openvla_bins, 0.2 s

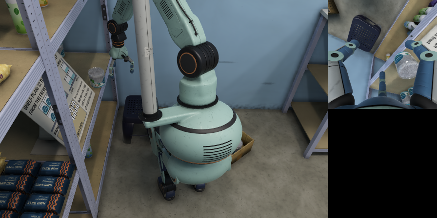R -238 -208 1446, -7 75 65, -100 -3 -7, 114, tips 0 -65 147, 56 32 147, -56 33 147. Base. Camera 1393, 2 -75 -66

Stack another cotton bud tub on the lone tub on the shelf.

164 133 153 123 140 143 205 128 128 128 128 128 128 128 128 128 128 128 128
